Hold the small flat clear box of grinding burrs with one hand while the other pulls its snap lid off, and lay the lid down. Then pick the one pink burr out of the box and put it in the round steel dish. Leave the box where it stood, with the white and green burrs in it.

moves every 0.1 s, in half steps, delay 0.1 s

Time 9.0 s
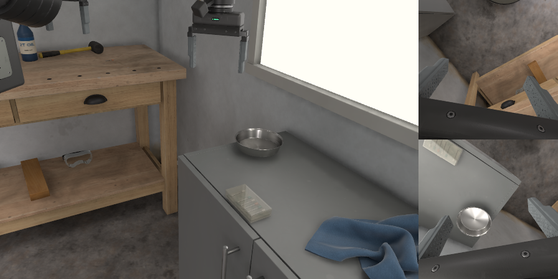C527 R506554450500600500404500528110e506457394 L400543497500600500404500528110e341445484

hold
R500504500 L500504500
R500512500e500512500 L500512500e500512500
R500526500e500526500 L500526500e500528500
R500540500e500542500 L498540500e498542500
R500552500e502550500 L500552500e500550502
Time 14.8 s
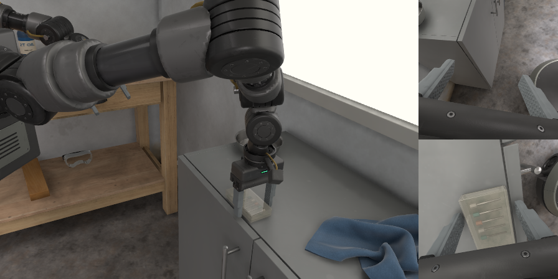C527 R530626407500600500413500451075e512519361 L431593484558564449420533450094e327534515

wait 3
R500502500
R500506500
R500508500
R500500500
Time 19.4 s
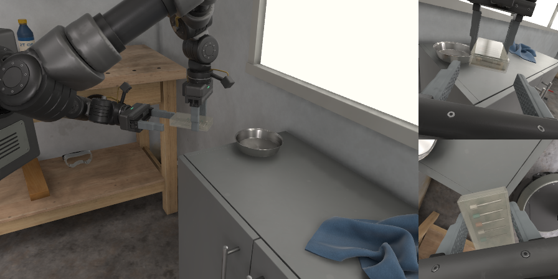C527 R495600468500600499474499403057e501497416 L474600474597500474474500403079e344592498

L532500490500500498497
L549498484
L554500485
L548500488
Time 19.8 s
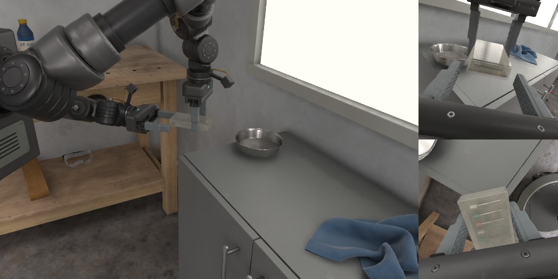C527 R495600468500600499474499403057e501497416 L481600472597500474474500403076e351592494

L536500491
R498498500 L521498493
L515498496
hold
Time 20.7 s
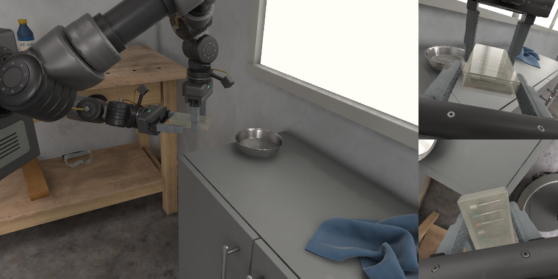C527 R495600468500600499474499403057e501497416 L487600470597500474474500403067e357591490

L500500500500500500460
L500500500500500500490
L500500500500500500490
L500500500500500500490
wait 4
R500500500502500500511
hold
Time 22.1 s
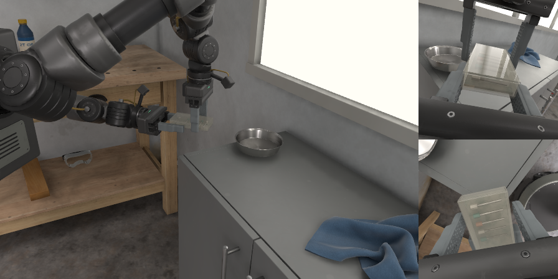C527 R495600468500600500474500403068e501497415 L487600470597500474474500403057e357591490

R500474500
R500472500
R500480500
R500490500
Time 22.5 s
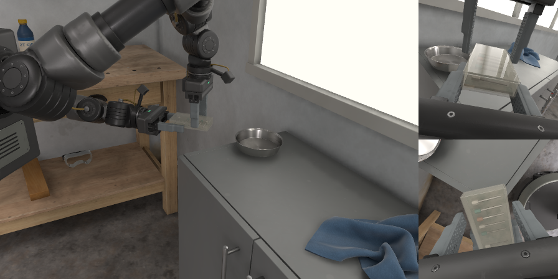C527 R495596468500600500474500403068e500494413 L487600470597500474474500403057e357591490

hold
hold
R500500500498500500460
R498500500498500500460
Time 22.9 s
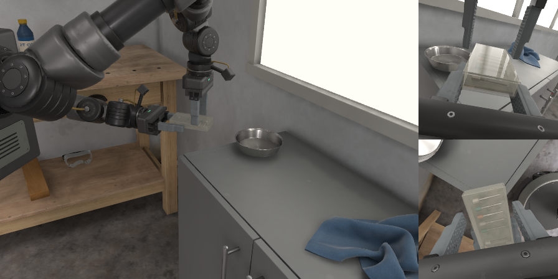C527 R495595468500600500474500403064e500494413 L487600470597500474474500403057e357591490

R498500500500500500460
R498498500500500500490
R500498500500500500490
R500496500500500500490
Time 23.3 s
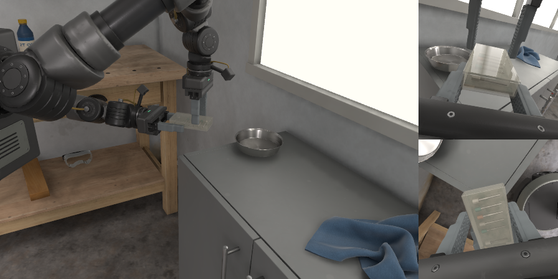C527 R495595468500600499474499403057e500494414 L487600470597500474474500403057e357591490

R500492500
R498488500
R498484500
R498482500
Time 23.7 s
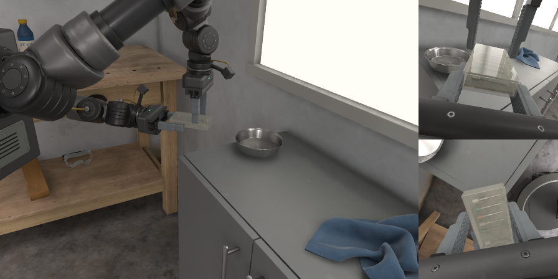C527 R495594468500600499474499403057e499493413 L487600470597499474474500403057e357591490

R500484500
R500486500
R500488500e505502495
R500490500e509508493
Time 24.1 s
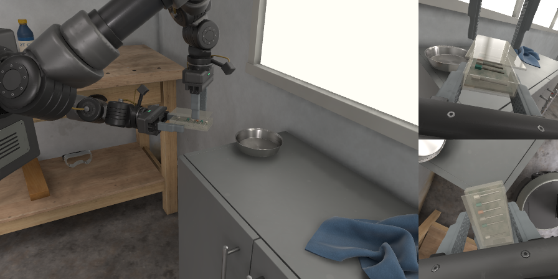C527 R495591468500600500474499403057e499492412 L487600470597500474474500403057e357590490

R500492500e511512493
hold
hold
R498498500
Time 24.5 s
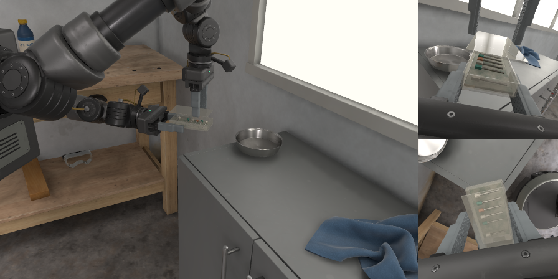C527 R495590468500600499474499403057e500494411 L487600470597500474474500403057e357591490

hold
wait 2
R509500493500506500500
R518500484500516500500
R532500474500526500500
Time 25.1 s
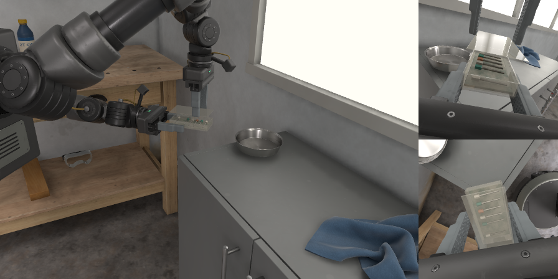C527 R497590467500600499470499405057e501494410 L487600471597500474474500403057e357591490

R540498469500532500500
R547498466500536500500
R547498464500540500500
R547498462500540500500
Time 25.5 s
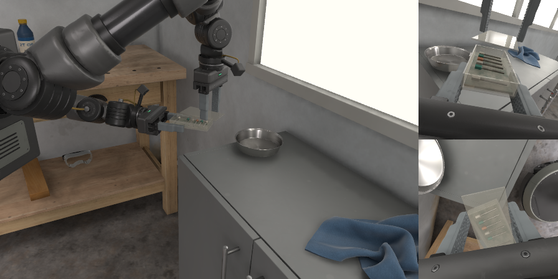C527 R505589461499600500449499414057e505496402 L487600470597500474474500403057e357591490

R548498460500540498500
R549500462500540498500
R549506462498540500500
R547528464498540500500
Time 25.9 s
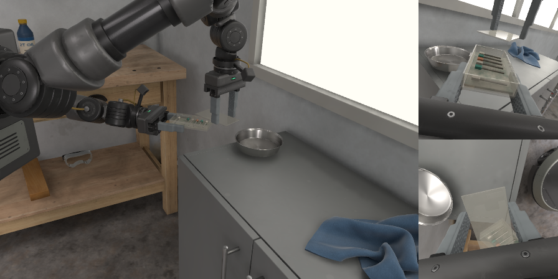C527 R514590453500600500428500430057e508500395 L487600470597500474474500403057e357591490

R545552466500538500500
R538584471500530500500
R529600478500522500500
R520606485500516498500
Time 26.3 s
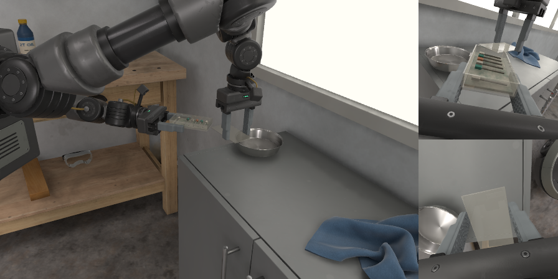C527 R522603448499600500415499447057e513509392 L487600470597500474474500403057e357591490

R512600489500512498500
R505588495
R502576498
R500556500
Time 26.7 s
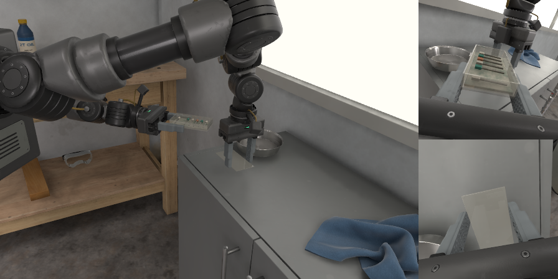C527 R524621446500600499413499451057e516519395 L487600470597500474474500403057e357590490

R500538500
R498520500
hold
hold
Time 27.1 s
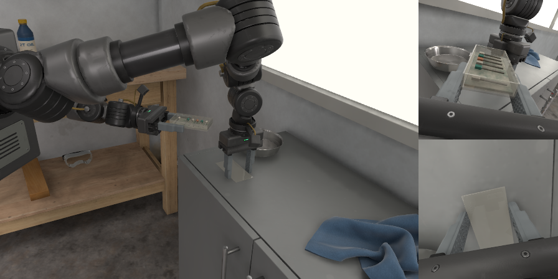C527 R524626446500600500413500451057e517521396 L487600470597500474474500403057e357590490

hold
hold
R500500500500500500511
hold
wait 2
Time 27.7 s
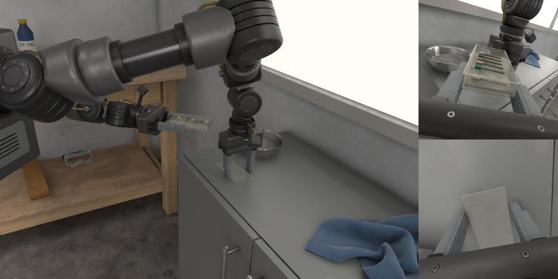C527 R524626446500600500413500451068e517521396 L487600470597500474474500403057e357591490

R498486500
R498466500
R498436502500502500500
R496412503500502500497
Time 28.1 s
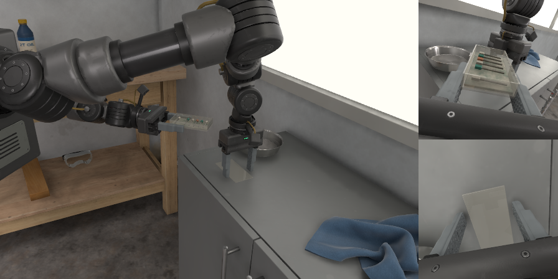C527 R524623446500600500413500451068e516519394 L487600470597500474474500403057e357591490

R491394507500506500500
R485388510498510500500
R474390517498518502486
R462396527498524502500
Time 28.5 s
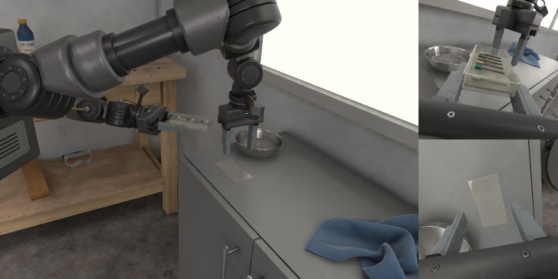C527 R522603448500600500410500456057e512508391 L487600470597500474474500403057e357591490

R451420536500532500497
R442452541500538500500
R438482542500540500497
R440496544500540502500
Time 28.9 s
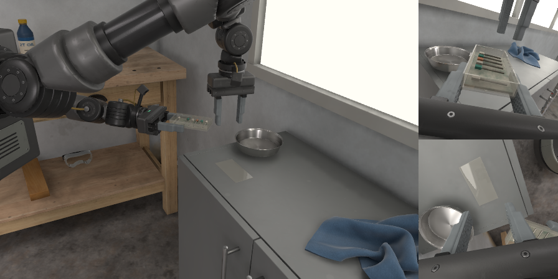C527 R512590455500600500403500476045e508501396 L487600470597500474474500403057e357591490

R440502544500540502500
R438502544500542502500
R438500542500540500496
R444500539500538500500
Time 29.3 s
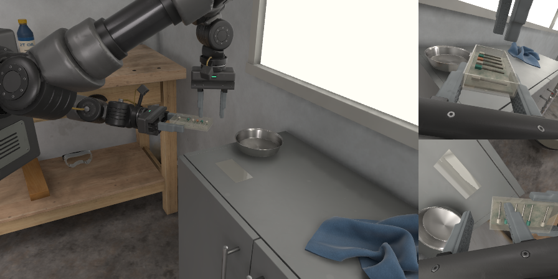C527 R501590463500600500400500503041e505498406 L487600470597500474474500403057e357591490

R455508532502528500500
R473522521502518500500
R489526509
R496516501
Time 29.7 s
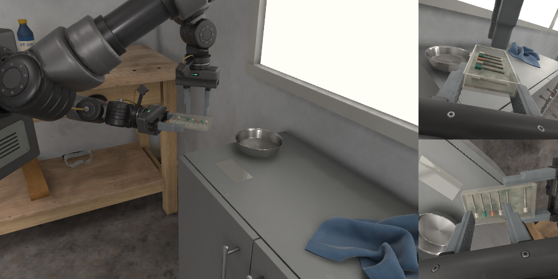C527 R493592468500600500402500520041e504499412 L487600470597500474474500403057e357591490

hold
hold
hold
R500500500500502500465
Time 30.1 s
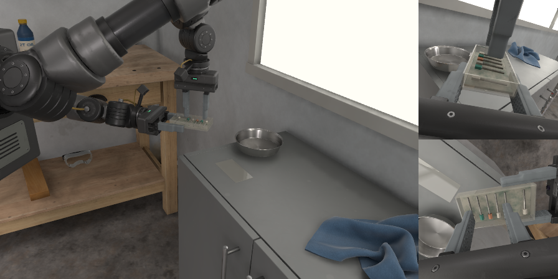C527 R493593468500600500402500520041e504499412 L487600470597500474474500403057e357591490

R500502500500506500500
R498502498500508500500
R498502498500506500500
R498504498
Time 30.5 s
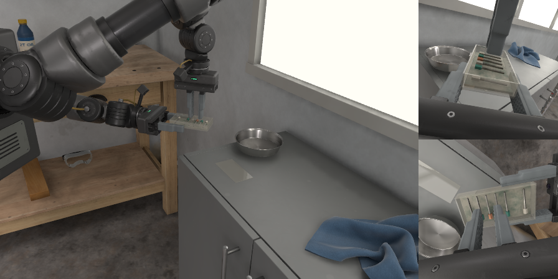C527 R493594468500600500403500524004e504499412 L487600470597500474474500403057e357591490

R500508500
R500510500
R500512500
R498512500
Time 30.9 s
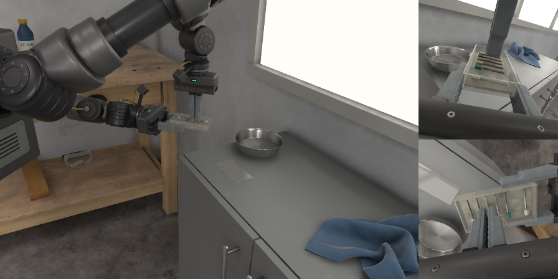C527 R493595468500600500403500524003e504500412 L487600470597500474474500403057e357591490

R498512500
R500508500
R500506500
R500506500
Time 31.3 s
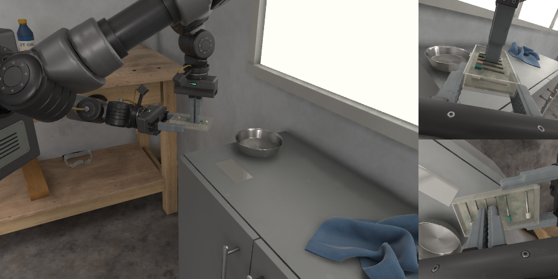C527 R493597468500600500403500524003e505501413 L487600470597500474474500403057e357591490

R498506500
R500506500
hold
hold
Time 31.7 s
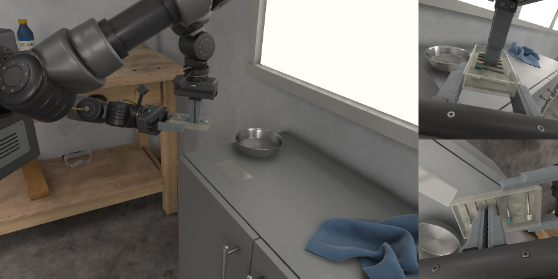C527 R493599468500600500403500524003e505502413 L487600470597500474474500403057e357591490

hold
R498498500500500500495
hold
R498496500
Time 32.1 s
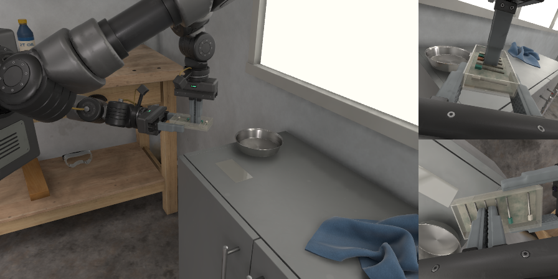C527 R493599468500600500403500524002e505501413 L487600470597500474474500403057e357591490

R500480500
R502460500e496486487
R518450504500490498500
R533458508501480496500
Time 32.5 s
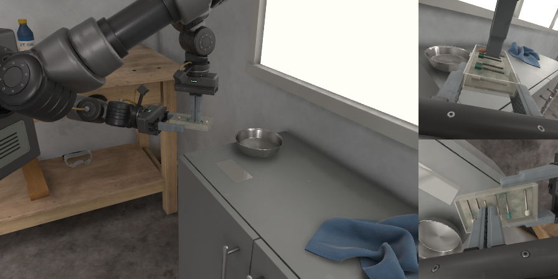C527 R494593468500600500403500523001e504499411 L487600470597500474474500403057e357590490

R553474513501470494500
R561488514503464492500
R564498517503462492500
R564500517503462490500
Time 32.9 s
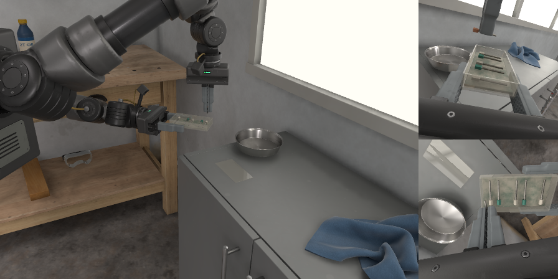C527 R505589471504600502400504501001e504498411 L487600470597500474474500403057e357590490

R564498517503462490500
R564498519503460490500
R564498517503462490500
R564502517503462490500
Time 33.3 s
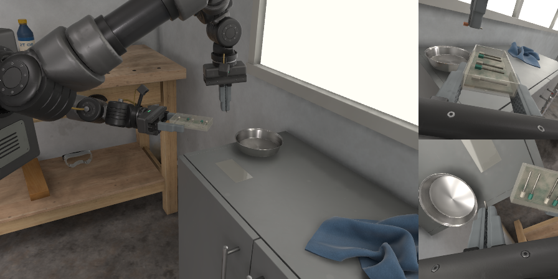C527 R517589474508599506404509475001e504498412 L487600470597500474474500403057e357590490

R562512516503462490500
R562526516501462490500
R562550518501462490500
R562570516501464490500
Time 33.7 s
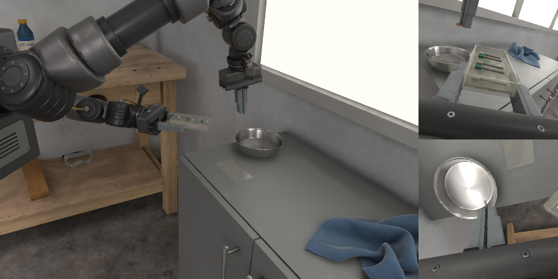C527 R529594478512599509413515452001e505502415 L487600470597500474474500403057e357590490

R555582513501468492500
R543580510501474492500
R523566507
R508550503
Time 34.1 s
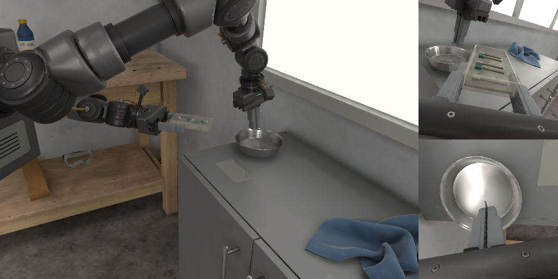C527 R538609480515598512424519438001e508510419 L487600470597500474474500403057e357590490

R500528502
hold
hold
hold
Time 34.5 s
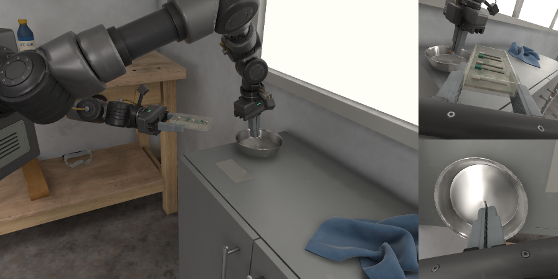C527 R538612480515598512424519438001e508512420 L487600470597500474474500403057e357590490

hold
hold
R498498500
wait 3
R498514500
R498528500
R498540498
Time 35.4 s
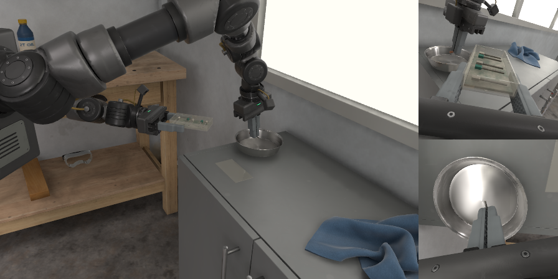C527 R538614480515598512424519438001e509513421 L487600470597500474474500403057e357590490

R500540500
R500534500
R500526500
hold
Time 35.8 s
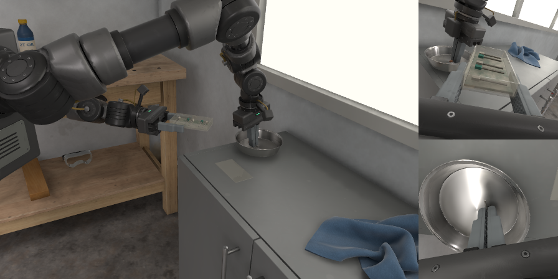C527 R538621480515598512424519438001e510517422 L487600470597500474474500403057e357590490

R500504500
hold
hold
R500500500500498500512
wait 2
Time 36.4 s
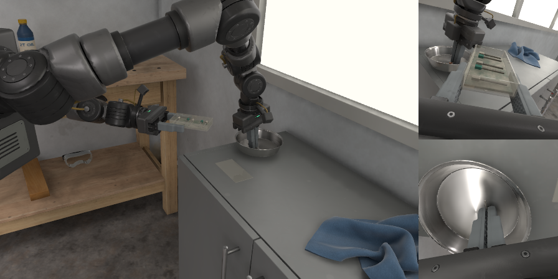C527 R538622480515598512424519438001e510518422 L487600470597500474474500403057e357590490

hold
hold
hold
R498486500500500500504
R498464500
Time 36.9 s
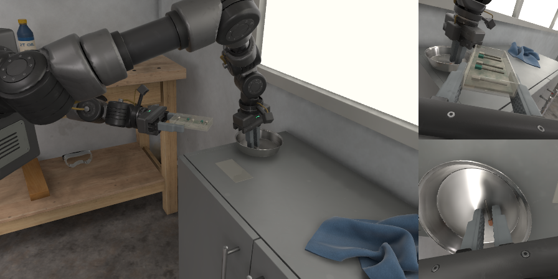C527 R538622480515598512424519438017e510518422 L487600470597500474474500403057e357590490

R494432499500500500517
R488406496498496500500
R475390493496490501530
R461388489494484501500
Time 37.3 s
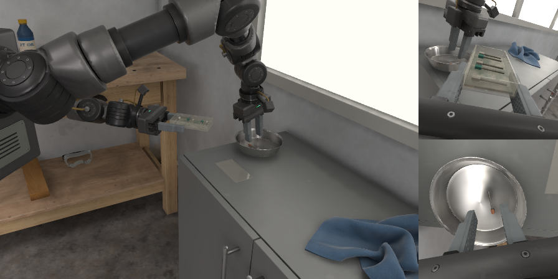C527 R537609480515598512425519436041e507508418 L487600470597500474474500403057e357590490

R442400484492476503527
R424420478489468505500
R411448474487462508500
R403474473487460508500
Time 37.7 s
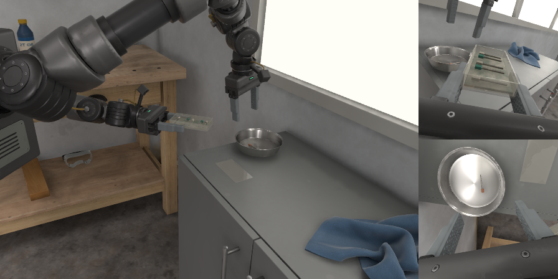C527 R525591476511599509437514424075e502496413 L487600470597500474474500403057e357590490

R401494473489458509500
R399502472489458509500
R405506473489460509500
R409510474489462509500e500502502
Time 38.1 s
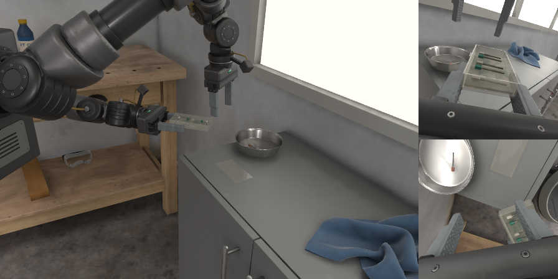C527 R507589471504600504459505409075e499492412 L487600470597500474474500403057e357590490

R430526481491472507500e515522506
R459546488495484505500
R486552496
R498542500
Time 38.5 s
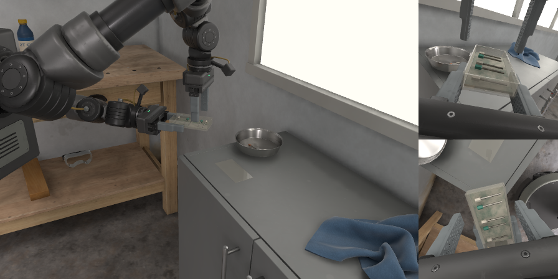C527 R495595468500600500474500403075e502496414 L487600470597500474474500403057e357590490

R500520500
R498506500
hold
R500500500
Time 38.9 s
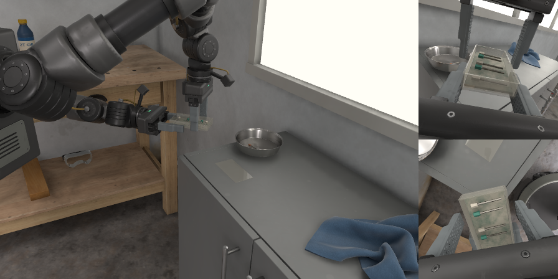C527 R495599468500600500474500403075e502498414 L487600470597500474474500403057e357590490

R500500500500500500460
R500500500500500500460
R500500500500500500460
R500500500500500500460
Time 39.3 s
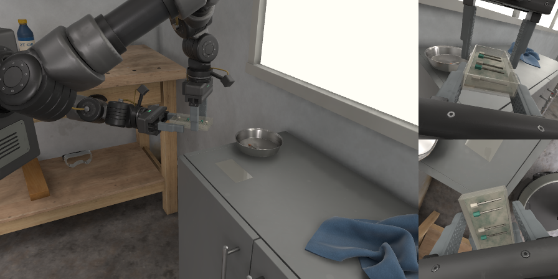C527 R495599468500600500474500403057e503498414 L487600470597500474474500403057e357590490

R500500500500500500490
R500500500500500500490
R500500500500500500490
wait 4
L500498500500500500521
hold
hold
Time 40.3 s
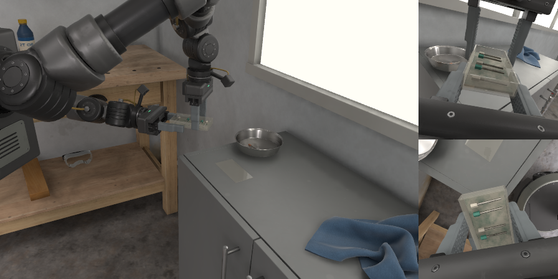C527 R495599468499600500474499403057e503498414 L487600470597500474474500403058e357590490

hold
R498498500
hold
R510498497 L488500502
R532500490 L471500506
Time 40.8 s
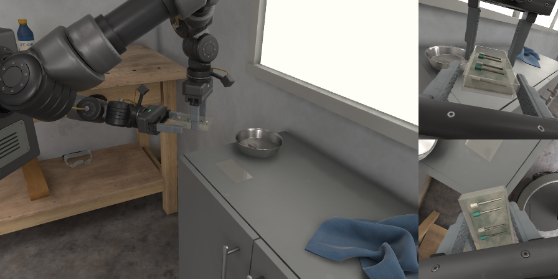C527 R495599468500600500474499403057e503498414 L487600470597500474474500403078e357590490

R554500475500504500500 L448500513500500500503
R567502454500512500500 L427498518
R568504432500524500500 L410494524500500500509
R554506414500534500500 L402486525
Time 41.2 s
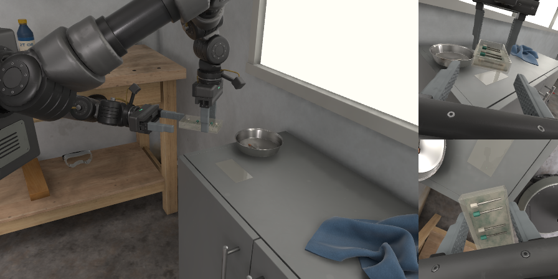C527 R506600462499600500470499405057e507501405 L477600473597500475475500403087e344592498

R543506405500540498500 L406478526500502500509
R537506402498542498500 L412472523
R538508400498542498500 L429474519500502498504
R537508402498542500500 L446480513
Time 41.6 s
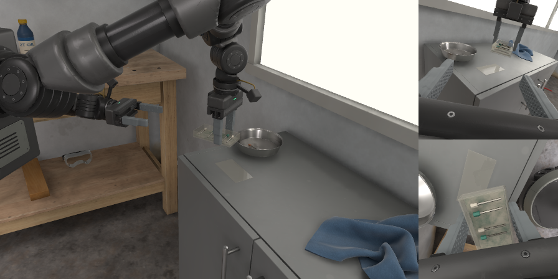C527 R514601445500600500446500416057e512507386 L459596478597500474474500403100e328591506

R537510402498542500500e501522405 L466488510
R538508400498542500500e490508412 L483492504500500500500
R538510400498542500500e481498417
R538514400500542500500e479502418
